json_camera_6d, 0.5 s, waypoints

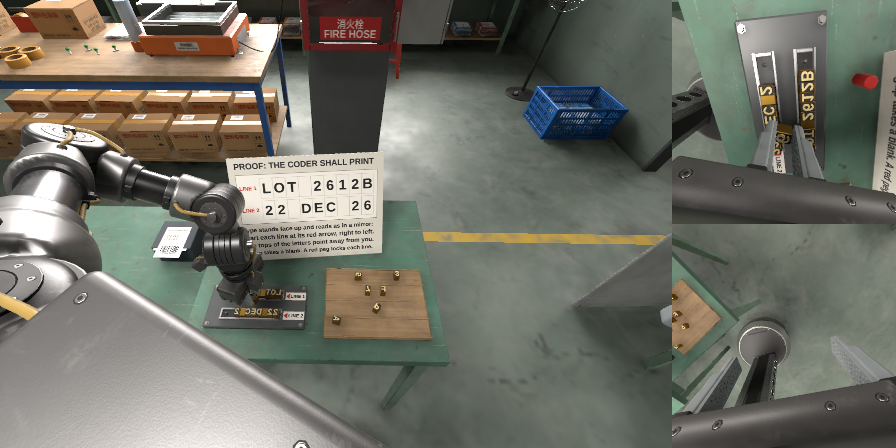R 463 132 343, 0 64 77, 88 36 -30, 110. L -207 177 729, 0 64 76, 33 -72 61, 19. Base. Head 28 50. Camera 743, 0 -64 -77
{"right": {"position": [0.463, 0.132, 0.343], "rotation": [0.468, -0.676, 0.569, 0.884, 0.359, -0.300], "gripper": 0.110}, "left": {"position": [-0.207, 0.177, 0.729], "rotation": [-0.942, -0.256, 0.216, 0.335, -0.720, 0.608], "gripper": 0.019}, "base": [0.000, 0.000, 0.000], "head": [0.487, 0.871]}

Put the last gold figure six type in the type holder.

{"right": {"position": [0.463, 0.132, 0.343], "rotation": [0.468, -0.677, 0.569, 0.884, 0.358, -0.301], "gripper": 0.110}, "left": {"position": [-0.273, 0.198, 0.728], "rotation": [-0.999, -0.024, 0.022, 0.033, -0.765, 0.643], "gripper": 0.010}, "base": [0.000, 0.000, 0.000], "head": [0.485, 0.871]}
